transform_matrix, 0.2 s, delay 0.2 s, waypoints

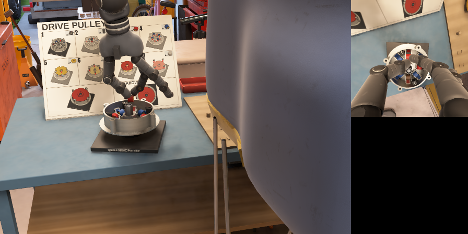R 621 218 124, 14 -12 -98, -43 -90 5, 45, tips 0 -9 175, 15 8 177, -15 109 169. Camera -428 410 534, 87 -26 -42, -30 -95 -2
matrix: 0.892 -0.431 0.136 0.621 -0.416 -0.901 -0.123 0.218 0.176 0.053 -0.983 0.124; gripper: 0.045; thumb: 0.000 -0.009 0.175; index: 0.015 0.008 0.177; middle: -0.015 0.109 0.169

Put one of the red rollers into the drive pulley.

matrix: 0.888 -0.442 0.127 0.621 -0.424 -0.894 -0.146 0.220 0.178 0.076 -0.981 0.099; gripper: 0.030; thumb: 0.000 -0.004 0.173; index: 0.015 0.002 0.174
